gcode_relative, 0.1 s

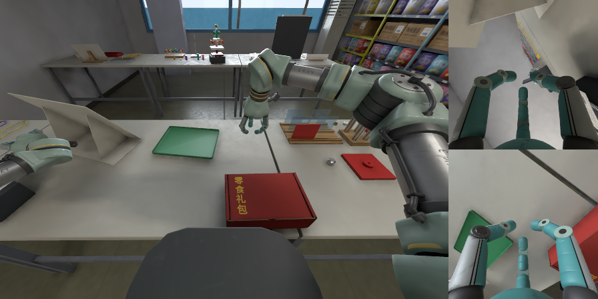R 610 -108 162, 20 1 -98, -98 -3 -20, 29, tips 0 -23 146, 20 12 147, -20 11 146. L 521 725 158, 39 90 -19, -8 -17 -98, 28, tips 0 22 146, 19 -11 146, -19 -11 147. Base. Head 0 43. Camera 108 2 511, 73 0 -68, 0 -100 0

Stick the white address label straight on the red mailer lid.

T1 G91 G1 X0.0 Y0.0 Z0.0 A0.0 B0.0 C0.0 S29.5
T2 G91 G1 X-5.8 Y3.4 Z-9.2 A0.9 B-0.1 C3.8 S27.8
